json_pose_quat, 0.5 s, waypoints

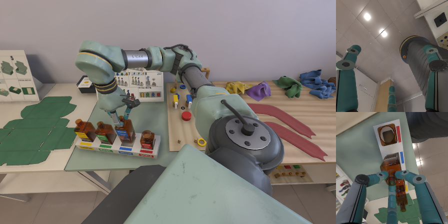R 417 -207 192, 0 -1 -100, 21 98 -1, 18, tips 0 -18 146, 15 8 146, -14 8 146. L 304 430 276, 0 0 -100, 50 -87 0, 142, tips 0 82 147, 71 -41 147, -71 -41 147. Base. Head -52 47. Camera 74 -61 589, 41 -54 -74, -79 -61 0
{"right": {"position": [0.417, -0.207, 0.192], "rotation": [0.001, -0.104, -0.995, 0.004], "gripper": 0.018, "thumb": [0.000, -0.018, 0.146], "index": [0.015, 0.008, 0.146], "middle": [-0.014, 0.008, 0.146]}, "left": {"position": [0.304, 0.430, 0.276], "rotation": [0.000, 0.966, 0.259, -0.003], "gripper": 0.142, "thumb": [0.000, 0.082, 0.147], "index": [0.071, -0.041, 0.147], "middle": [-0.071, -0.041, 0.147]}, "base": [0.000, 0.000, 0.000], "head": [-0.909, 0.826]}

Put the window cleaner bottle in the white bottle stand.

{"right": {"position": [0.415, -0.199, 0.192], "rotation": [0.001, -0.103, -0.995, 0.002], "gripper": 0.003, "thumb": [0.000, -0.002, 0.138], "index": [-0.005, -0.003, 0.134], "middle": [0.004, -0.004, 0.134]}, "head": [-0.907, 0.826]}
